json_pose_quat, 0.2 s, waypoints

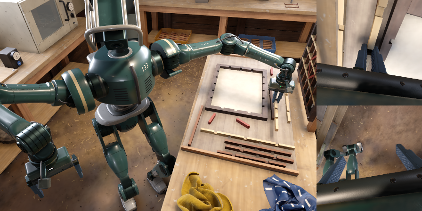R 370 -388 1071, 0 0 -100, 0 -100 0, 110. L 370 682 874, 0 0 -100, -77 -64 0, 11. Base. Camera 871 -310 1715, -65 37 -67, 53 85 -5
{"right": {"position": [0.370, -0.388, 1.071], "rotation": [0.000, 1.000, 0.000, 0.000], "gripper": 0.110}, "left": {"position": [0.370, 0.682, 0.874], "rotation": [0.002, -0.905, 0.426, -0.001], "gripper": 0.011}, "base": [0.000, 0.000, 0.000]}

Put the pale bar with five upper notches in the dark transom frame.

{"left": {"position": [0.317, 0.675, 0.880], "rotation": [0.000, -0.905, 0.426, -0.001], "gripper": 0.000}}
